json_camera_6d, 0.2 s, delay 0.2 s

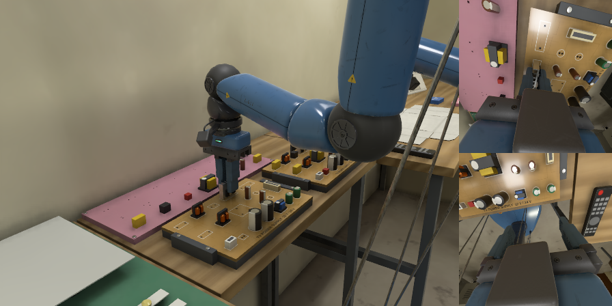R 374 -59 988, 4 94 33, 61 -29 74, 94. L -3 69 831, 4 94 34, 79 18 -59, 15. Camera 382, -4 -94 -34
{"right": {"position": [0.374, -0.059, 0.988], "rotation": [-0.788, -0.179, 0.589, 0.614, -0.285, 0.736], "gripper": 0.094}, "left": {"position": [-0.003, 0.069, 0.831], "rotation": [0.614, -0.289, 0.734, 0.788, 0.180, -0.589], "gripper": 0.015}}

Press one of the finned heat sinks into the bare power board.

{"right": {"position": [0.374, -0.059, 0.988], "rotation": [-0.788, -0.179, 0.589, 0.615, -0.285, 0.735], "gripper": 0.094}, "left": {"position": [-0.002, 0.078, 0.834], "rotation": [0.614, -0.289, 0.734, 0.788, 0.179, -0.588], "gripper": 0.005}}
